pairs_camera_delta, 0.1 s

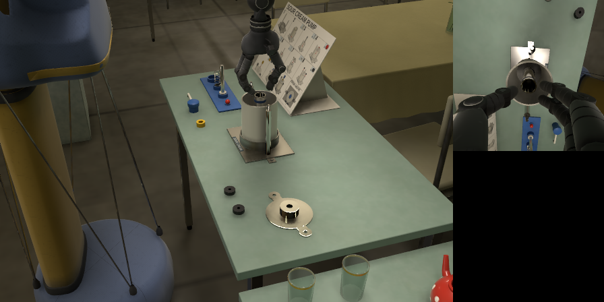R 101 -197 1526, 3 83 55, -96 17 -21, 40, tips 0 -32 176, 15 30 178, -15 31 178. Base. Camera 876, -3 -83 -55

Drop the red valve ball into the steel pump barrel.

position x=-14 y=-34 z=+16 rotation rx=-0.1 ry=-0.1 rz=+0.1 grip=+1 thumb thumb_x=+0 thumb_y=+0 thumb_z=+0 index index_x=+0 index_y=+0 index_z=+0 middle middle_x=+0 middle_y=+0 middle_z=+0 | base forward=+0 left=+0 turn_left=+0.0
